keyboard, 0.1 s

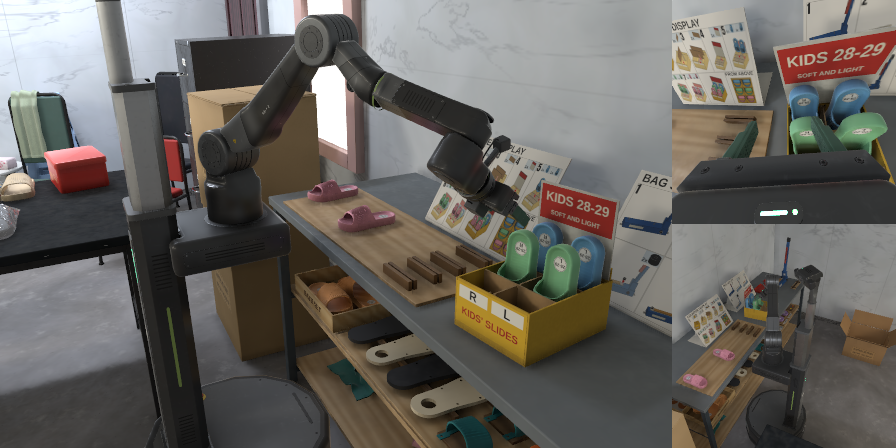R 332 393 1087, 60 62 50, 57 11 -81, 76. Base. Camera 621, -1 35 94, 100 4 0

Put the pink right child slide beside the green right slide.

> a2 r1 w24 i1 q1 j3
